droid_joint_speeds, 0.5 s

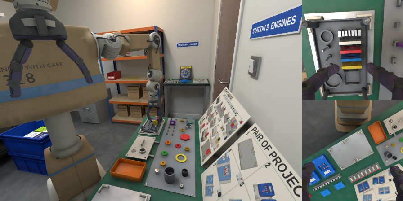R joints 134 -10 -91 85 -84 44 98, 284 10 1228, 0 0 -100, 0 100 0, 126, tips 0 -74 146, 0 74 147. L joints 37 102 -116 116 -11 -17 -60, 34 528 839, 0 1 -100, 85 53 1, 46, tips 0 31 146, 0 -31 146. Torso joints 604. Base. Camera 674 -28 1287, -72 60 -34, 66 75 -7

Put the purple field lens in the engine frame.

[0.00, 0.00, 0.00, 0.00, 0.00, 0.00, 0.00, 0.00, 0.000, 0.000, 0.000, 0.000, 0.000, 0.000, 0.11, -0.03, 0.49, -0.49, -0.57, 0.48, 0.04, 0.63, 0.000, 0.000, 0.000, 0.000, 0.000, 0.000, 0.000, 0.000, 0.000, 0.000]
